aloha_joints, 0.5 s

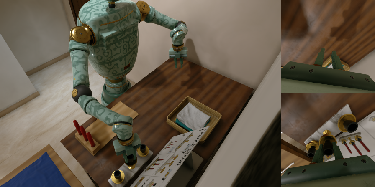R joints 59 37 -32 61 75 -106 63, 615 -438 113, 21 -9 -97, 44 90 1, 29. L joints 60 46 -55 124 109 -132 50, 435 207 180, 20 1 -98, 87 46 18, 24. Torso joints 312. Base. Camera 897 -651 897, -48 50 -72, 74 67 -2
[1.050, 0.799, -0.959, 2.172, 1.897, -2.298, 0.872, 0.22, 1.027, 0.653, -0.555, 1.063, 1.314, -1.844, 1.106, 0.26, 0.312, 0.000, 0.000, 0.000]

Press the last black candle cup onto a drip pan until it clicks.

[1.057, 0.797, -0.962, 2.169, 1.902, -2.301, 0.876, 0.22, 1.027, 0.654, -0.555, 1.062, 1.309, -1.837, 1.102, 0.00, 0.312, 0.000, 0.000, 0.000]
